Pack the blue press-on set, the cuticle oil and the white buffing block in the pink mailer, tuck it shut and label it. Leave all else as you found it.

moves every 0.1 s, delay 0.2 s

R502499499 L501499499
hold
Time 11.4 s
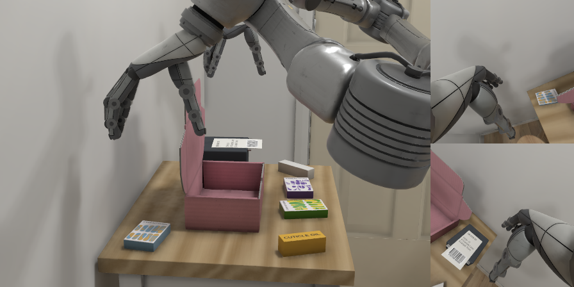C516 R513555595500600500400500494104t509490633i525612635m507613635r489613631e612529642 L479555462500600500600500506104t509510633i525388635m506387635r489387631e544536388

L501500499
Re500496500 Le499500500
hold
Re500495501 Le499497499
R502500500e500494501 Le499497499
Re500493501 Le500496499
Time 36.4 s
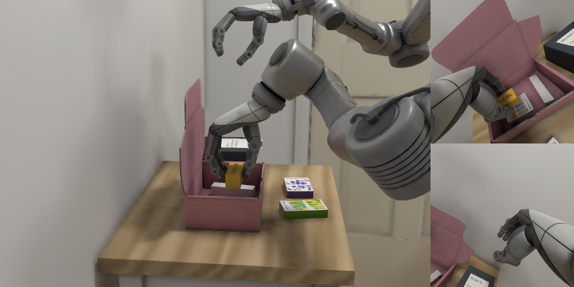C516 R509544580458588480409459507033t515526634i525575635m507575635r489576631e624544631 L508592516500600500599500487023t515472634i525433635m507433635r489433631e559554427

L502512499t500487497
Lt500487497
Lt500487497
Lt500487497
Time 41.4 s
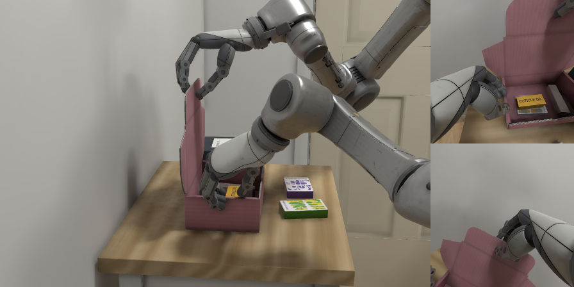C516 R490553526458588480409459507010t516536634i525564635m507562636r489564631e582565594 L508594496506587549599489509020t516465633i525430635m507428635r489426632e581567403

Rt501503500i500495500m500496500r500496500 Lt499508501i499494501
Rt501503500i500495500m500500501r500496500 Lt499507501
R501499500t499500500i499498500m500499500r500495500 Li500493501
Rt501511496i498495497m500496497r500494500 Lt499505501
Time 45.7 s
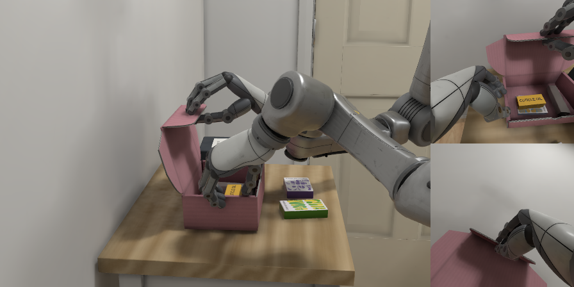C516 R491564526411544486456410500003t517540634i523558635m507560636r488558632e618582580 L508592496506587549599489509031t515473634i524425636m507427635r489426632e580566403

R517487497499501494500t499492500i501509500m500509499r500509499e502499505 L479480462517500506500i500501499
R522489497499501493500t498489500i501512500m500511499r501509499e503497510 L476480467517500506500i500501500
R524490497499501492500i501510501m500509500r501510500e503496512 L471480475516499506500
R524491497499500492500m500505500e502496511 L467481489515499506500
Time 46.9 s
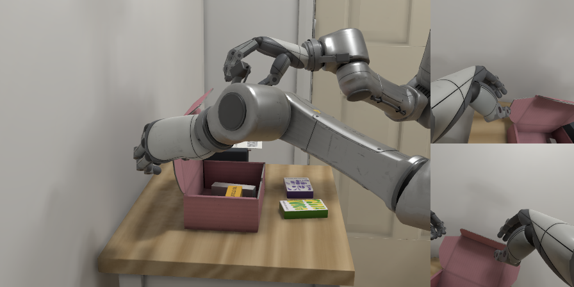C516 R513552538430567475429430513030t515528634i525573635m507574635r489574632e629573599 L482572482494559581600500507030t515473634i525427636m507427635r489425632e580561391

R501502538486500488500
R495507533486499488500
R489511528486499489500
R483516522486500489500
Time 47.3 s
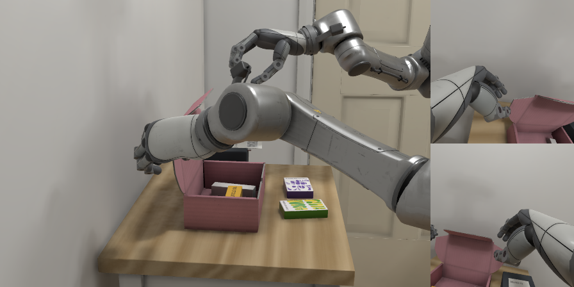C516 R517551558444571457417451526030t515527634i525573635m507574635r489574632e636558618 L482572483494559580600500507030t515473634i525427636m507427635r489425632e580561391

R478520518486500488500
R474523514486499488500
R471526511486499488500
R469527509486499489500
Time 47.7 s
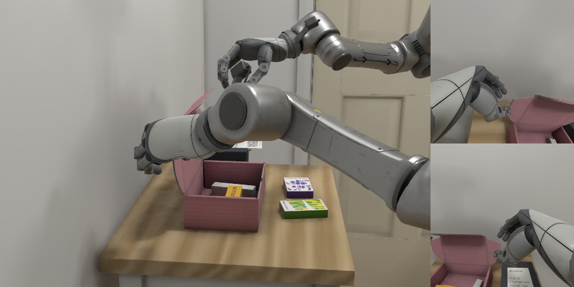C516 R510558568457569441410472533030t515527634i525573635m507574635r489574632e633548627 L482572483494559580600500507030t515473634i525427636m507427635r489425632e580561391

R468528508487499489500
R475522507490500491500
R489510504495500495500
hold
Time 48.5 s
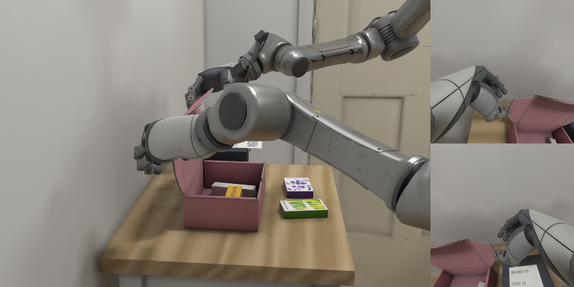C516 R495572573473559424406500534030t515528634i525573635m507574635r489574632e616539633 L482572483494559580600500507030t515473634i525427636m507427635r489425632e580561391

R498500491500501500500t501504500i500496500m500495500r500494500e494507495 L499500507t501495500i500505500m500505500r500506500
R495500485 L499500513501499500500i500505500m500505500
R495500482i500496500m500495500r500494500 L500500516t501496500i500506500m500506500r500506500
R497499482t500502501i500496500m500495500r500494500 L502499517t501496500i500506500m500506500r500506500
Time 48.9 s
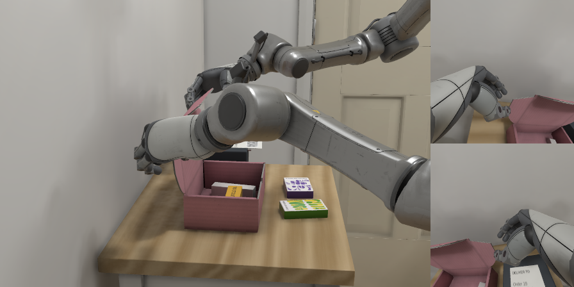C516 R494572571472559424406500534028t515528634i525572635m507572635r489571632e616541632 L482572484494559580600500507026t515471634i525429636m507429636r489428632e580561392

R499498482t500502501i500496500m500495500r500494500 L503499517i500506500m500506500r500506500
R499499483t500503500i500496500m500495500r500494500 L504499515t501496500i500506500m500506500r500506500
R500499489t501505500i500496500m500495500r500494500 L503499509t501496500i500506500m500506500r500506500
Rt501505500i500496500m500495500r500494500 Li500506500m500506500r500506500
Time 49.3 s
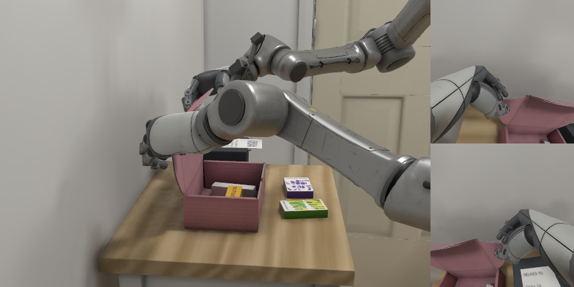C516 R492572564472559424406500535018t515532634i525567635m507565635r489564632e613546628 L482573491493558581600500508013t516465634i525436636m507436636r489436632e579564399

Rt501504500i500496500m500495500r500495499 Lt501496500i500506499m500506499r500506500
Rt501505500i500496500m500495500 Lt501496500
Rt500501500i500495500m500495500 Lt500499499m500501499r500502499
R501499499i500495500r500499500 Lt500494498i499503499m499501499r500503499
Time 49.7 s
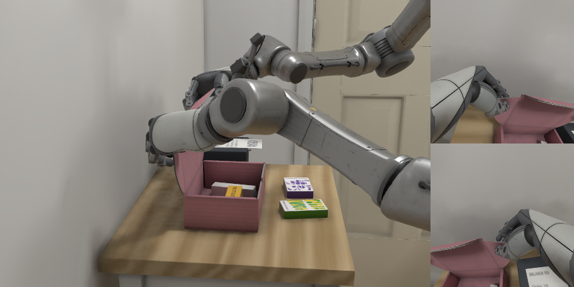C516 R492573562472559424406500535007t516537634i525562635m507559635r489557632e612548626 L482573494493558581600500508002t516462634i525443636m507443636r489442632e579565401

Ri500495500 Lt501489496i499505498m499503498
Rt501507498i499499499 Lt501487496i498506498
Rt501512497i499498498m499498498r500498499 Lt501488496r500503499
Rt502515496i499497498m499496498r500497499 Lt501488496m500503499
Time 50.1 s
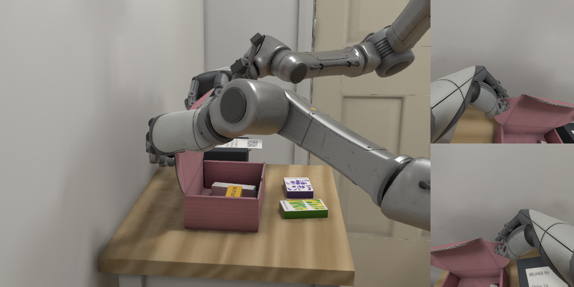C516 R492573562472559424406500535002t516537635i525557636m507555636r489556632e612548626 L482573494493558581600500508000t517461634i525445635m506444635r489444632e579565401

Rt501513496i499496498 Lt501489497
Rt501512496i499495498m500495497r500496498 Lt500489496i499507497
Rt501512496m500494497 Lt500489496
Rt501512496 L501498499t500489496
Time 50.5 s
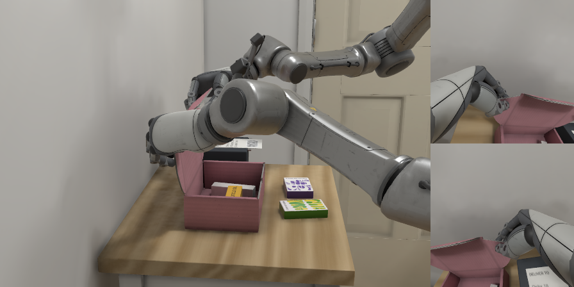C516 R492573562472559424406500535000t517541634i524556634m506556636r489556632e612548626 L482573494493558581600500508000t517460634i524445635m506445635r489445632e579565401

Rt501512496r500498499 Lt500488497i499506498
Rt500512496 Lt500488496
Rt500512496 Lt500488496
Rt500512496 Lt500488496
R502499498500504500500t500512496 L503499499500496500500t500488496
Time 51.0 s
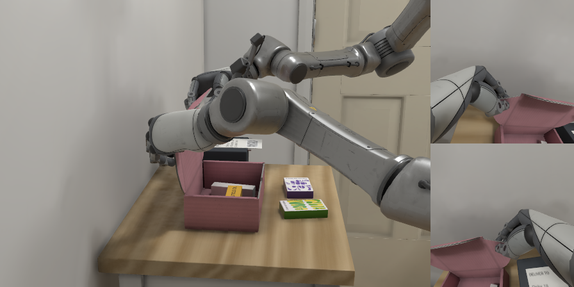C516 R492573562472559424406500535000t517540634i524556634m507555635r489556631e612548626 L482572494493558581600500508000t517460634i524445635m506445635r489445632e579565401

R504500497500511500500t500512496 L505500499500490500500t500488496i499506497e513515517
R506500498500515500500t500512496r500497499 L506500499500486500500t500488496e518519524
R506500498500513500500t500512496i499496499 L505499499501487500500t500488496
R504500498500511501500t500512496 L504500500501489500500t500488496
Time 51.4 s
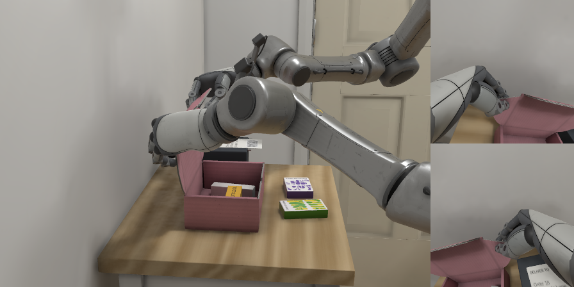C516 R492573562465559427410500544000t517540634i524556634m507555635r489556631e614554622 L483573494486559580599500517000t517460634i525446635m506445635r489445632e582568404

R503500498500510501500t500512496 L503500500501490500500t500488496r500504498
R504500498499512500500t500512496r500496498 L505499500501489501500t499488496e513511521
R507500497499514500500t500512496 L508499500501486501500t499488496e514510520
R509500496499516501500t500512496 L510499501501484500500t499488496r500504498e513509518
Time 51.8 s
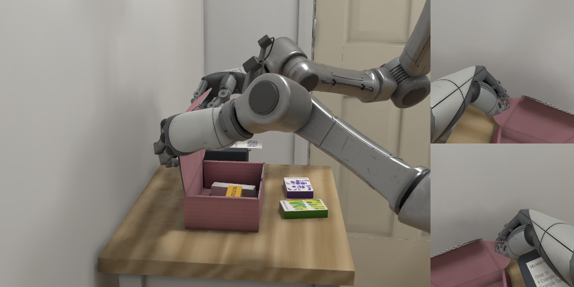C516 R493572561453558434418499557000t517540634i524555635m507555636r489557632e618565611 L484573494473558577595500533000t517461634i525446635m506445635r489443632e588574413

R511500494499516501500t500513496i500497499 L512499501502484500500t499488496i499505498e511507516
R512500493498515501500t500513496i500498499m499495498 L513499503502486501500t499488496e510506513
R513500491498514502500t500513496 L515499504502487502500t499488496e509505510
R514500490498512502500t499513496 L516500506503488502500t499488496r500504498e508504508
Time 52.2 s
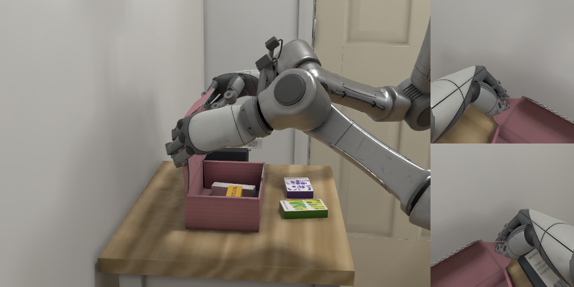C516 R496572560439557444432500573000t517540634i524555634m507555636r489557632e623575595 L487572494457557570585500552000t517461634i525446635m506444635r489443632e594578420

R514501488498511502500t499512496m500495497 L516500507503489501500t499488496e506503507
R513501487498510503500t499512496i499496498 L516501509503491502500t499489496e503502505
R512502485498508503500t499511496r500498499e512508469 L515502510503492502500t499489496r500502499e501501502
R511503484498506503500t499511496e510504480 L514503510503494503500t499489496i498506497r500501500e502501504
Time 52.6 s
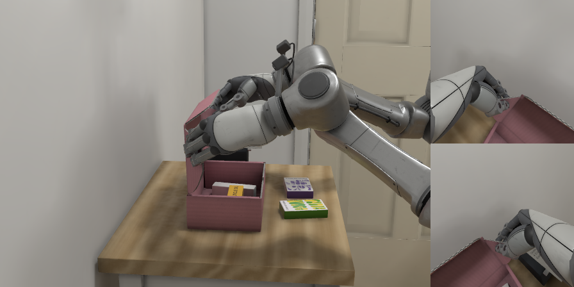C516 R501572557429554454446500584000t517541634i525556635m506555635r489555631e628582579 L492572495444553563575500566000t517460634i525445635m506445635r489444631e598580424

R509503484499505503500t499511496r500501500e509502485 L513502512502495503500t499490496i498508497e506502509
R508504485499504503500t498511497i499494498e508502488 L512503513501496502500t498490497i498508497
R506504485499503503500t498511496i499495498e505501491 L510503513501498502500t498490497m500502500
R506505485500501502500t498511496i499494498e505500497 L510504512501500502500t499489497m500501500r500501500
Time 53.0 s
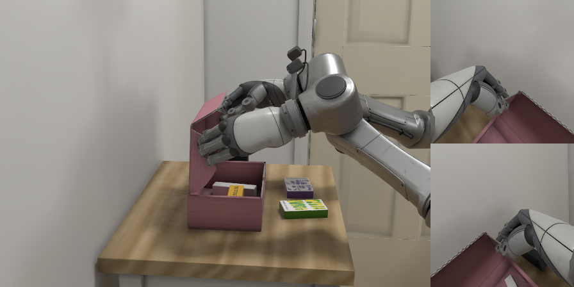C516 R505573553423550461454499589000t517540634i524558635m507556635r489554630e633584569 L498573499436549559568501573000t517460634i525443635m506445635r489446631e600580425

R507507486500499502500t498511496e508499502 L511506510501501502500t499488496
R509509488500498503500t501513495i499491497e511497509 L512509508500502502500t499488496
R511513490500497503500t501513496e515496511 L514512507500503503500t501488496m500506497
R512515491500496503500t501513496m499491496e518496508 L514515505500503503500t501488496r500501500
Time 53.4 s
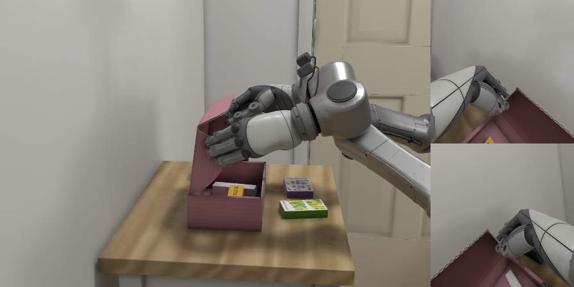C516 R508574550419547465459497591004t517541634i525563636m507560637r489555630e637584567 L502574501432546557565503576003t517461634i525440637m507442636r489446631e603582428

R512517493500495503500t501512496 L513517503500504503500t501488496
R510517494500494502500t501512496 L510517502500506502500t501488496
R508516495500493500500t501512496 L509517501500507500500t501488496
R507514496500492499500t501512496 L507516501499507499500t501488496m499506497r500501500
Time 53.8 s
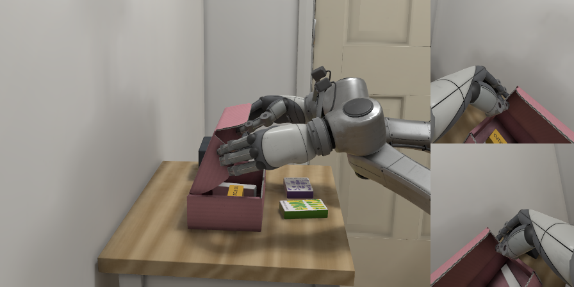C516 R514579549417542464458493590005t517541634i526565637m506560637r489555630e645583568 L507579500430541558566507575004t517461634i526439637m507442636r489447631e609583425

R506515497500492499500t501512496 L506516500499507498500t501487496i497513496
R505514497500493499500t501513496 L505515500499507498500t501487496
R504513497500494499500t501513496e505495513 L504514501499506499500
R503509497t501513496m500492497e503496511 L503512501499505499500e506500496
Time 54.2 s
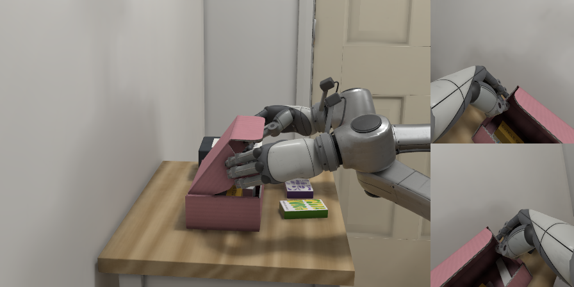C516 R517585549419542459452493587006t517540634i526565637m506560637r489555630e651581571 L510584499434542562570507571005t516462634i526439637m507442636r489448631e613584420

R501506496t501514495 Lt502486495m500504498r500501500e505501499
hold
hold
R499501496
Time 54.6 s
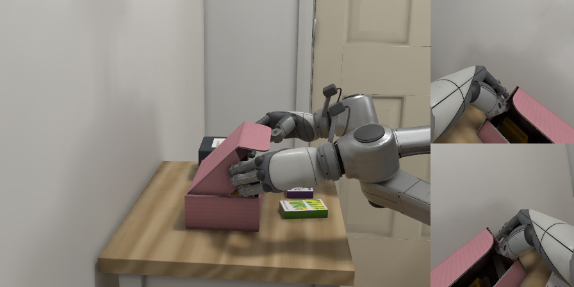C516 R519588549420542457449493586006t517540635i526564637m507560637r489555630e654580573 L512587499436542564573508568006t516463635i526439637m507443636r489449631e616584418

R499501496501497499500t501507498i499494498m500496498 L500503502500501499500t502487496i498510496m500502499
R499500496501498497500t500501500i500501500m500501500 L500503502500500499500t502488497m500501500
R499500496502498496500t500499500r500501500 L500502502500499499500t501489497i498509497
R499500497503498495500i500501500m500501500 L500502501500499499500
R499500498503499495500t500499500m500501500r500502500 L500502501500498499500t501490497
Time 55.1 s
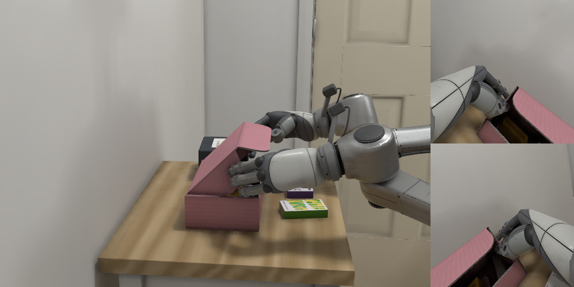C516 R519588549421544457449493586007t517539635i526565637m507560637r489555630e653580574 L512587499435541564572507569006t516464635i526439637m507443635r489449631e616584418

R499500498502499496500t500499500i500501500m500502500r500502500 L500502500500498499500i498508497
R500500499502499496500t499495500i500504500m500505500r500506500 Lt501491497
R500499499503499496500t499491499i499506499m500509499r500510500 L501502500499500499500
R504498499502500497500t499490499i499508498m500511498r500510500
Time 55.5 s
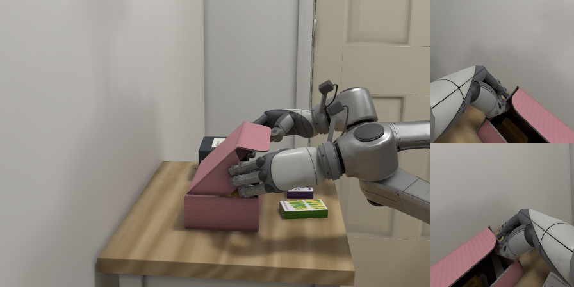C516 R518588549424550458448493585011t516537635i526567637m507562637r489557630e650580577 L511587499432541561569507572005t516463635i526440637m507444636r489449631e617585421

R512498500501500498500t499490499i498511497m500511498r500511501 Li498507498
R518497502501498499500t499491500i499508499m500510499r500512501e514493511
R518495506502496498500t499495500i500503500m500506500r500511501
R510494511504492496500 L500501500t501492498
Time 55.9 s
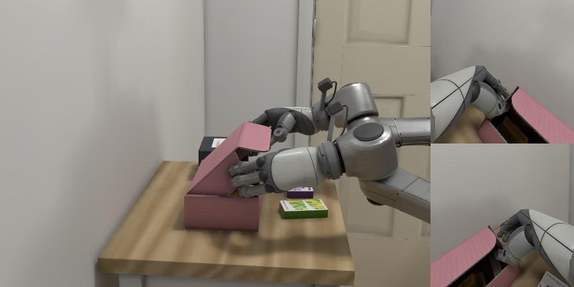C516 R520588549427554459448493585031t515527634i525576635m507573635r489568630e651579578 L511587499432542560568507573005t516463634i526440636m507444636r489449631e617585422

R500492515506488494500 Lm500502499
R494490517507486493500i500499501
R492489518507485492500
R491488516508485491500e466462562
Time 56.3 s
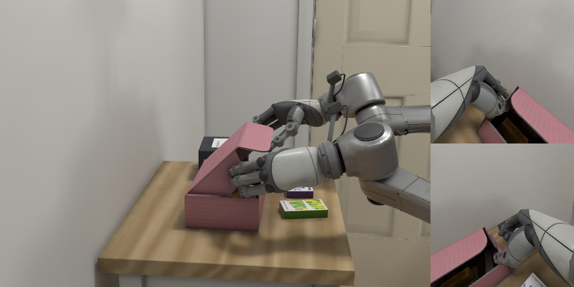C516 R525586553434560455438492578040t514522634i525579635m507579635r489579631e651573592 L511587499432542560569507573005t516463634i525441637m507444636r489449631e617585422

R490486512508485491500e461459557
R486482504509486491500e454459548
R481477495509487491500e443461538
R477472488509487491500
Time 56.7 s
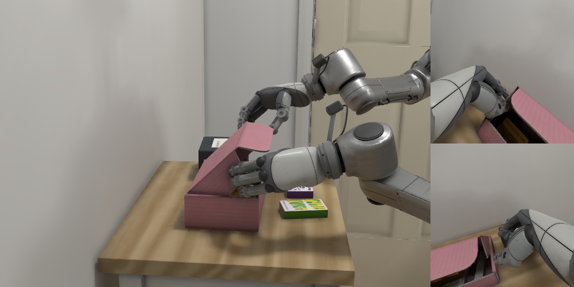C516 R521582560453572449422493562040t514522634i525578636m507579635r489579631e638559617 L511587499432542560569507573005t516463634i525441637m507444635r489449631e617585422

R475469483510487490500
R476470477510488490500
R481475470510488490500
R490486462509488490500
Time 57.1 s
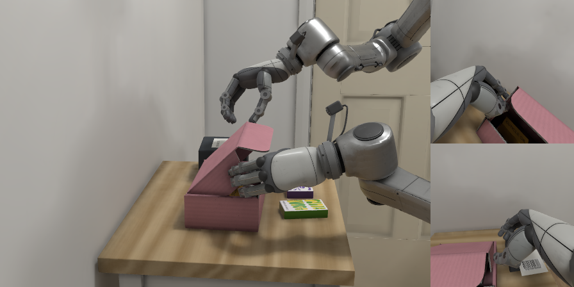C516 R513572556473584453411497546040t514522634i525578636m507579635r489579631e612543630 L511587499432542560569507573005t516463634i525441637m507444635r489449631e617584422

R501499455508489491500
R509509450507490492500e456510471
R512513449507491493500e459513467 Li499505498
R512513459506493494500
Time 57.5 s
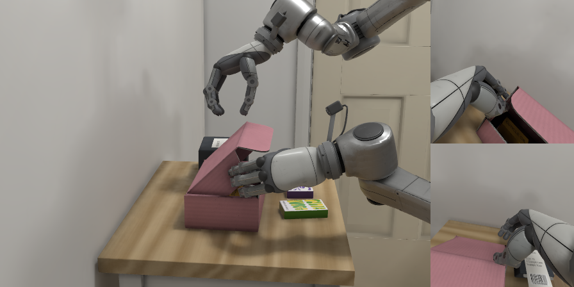C516 R509567542493592462405505530040t514522634i525578636m507579635r489579631e587539625 L511587499432542560569507572004t516463634i525441637m507444635r489449631e617584422

R512512477
R509508492
hold
R502500499t500501500
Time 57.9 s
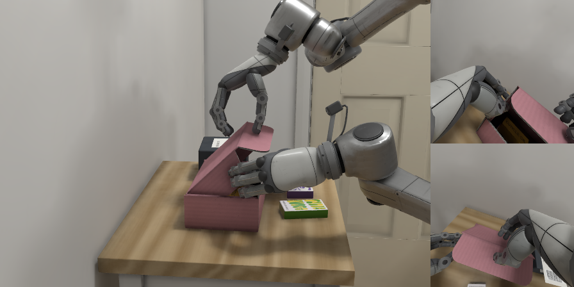C516 R513573526504595469403511522040t514522634i525578636m507579635r489579631e575544614 L511587499432542560569507572004t516463634i525441636m507444635r489449631e617585422

R501500499500499500500
hold
R501500499500500500500
L501500499500501499500t501496499i500503499m500501499
